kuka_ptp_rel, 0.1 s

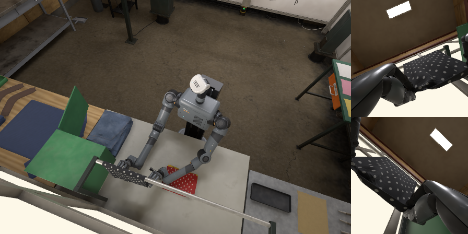R joints 36 5 0 51 4 61 6, 755 -210 1078, 92 18 34, -33 -7 94, 0, tips 15 36 124, 24 48 124, 6 49 126, -13 47 121. L joints 48 10 -50 42 -118 -78 151, 703 -22 1067, 94 -6 34, 33 -3 -94, 0, tips 16 -38 124, 24 -51 125, 6 -50 125, -13 -47 121. Torso joints 643. Base. Camera 821 199 2290, -46 -23 -86, -52 85 5

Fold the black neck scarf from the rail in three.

R: PTP_REL {A1 -0.15, A2 -0.03, A3 0.01, A4 0.23, A5 -0.05, A6 -0.08, A7 0.01}
L: PTP_REL {A1 -0.08, A2 0.03, A3 -0.03, A4 0.15, A5 0.00, A6 0.00, A7 -0.09}
